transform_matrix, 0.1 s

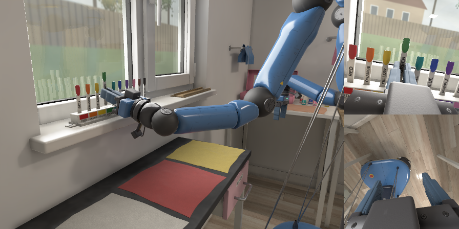R 333 -248 846, 1 5 -100, 6 -100 -5, 87. L 467 734 1056, 92 28 29, 29 -96 -1, 11. Base. Camera -218 1093 1163, 71 -66 -23, -68 -73 0
right matrix: 0.998 0.060 0.007 0.333 0.060 -0.997 0.049 -0.248 0.010 -0.049 -0.999 0.846; gripper: 0.087
left matrix: -0.272 0.293 0.917 0.467 -0.089 -0.956 0.280 0.734 0.958 -0.005 0.286 1.056; gripper: 0.011
base: 0.000 0.000 0.000

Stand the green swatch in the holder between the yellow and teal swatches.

right matrix: 0.998 0.060 0.007 0.332 0.060 -0.997 0.049 -0.248 0.010 -0.049 -0.999 0.845
left matrix: -0.275 0.293 0.916 0.466 -0.091 -0.956 0.279 0.733 0.957 -0.007 0.289 1.054; gripper: 0.009
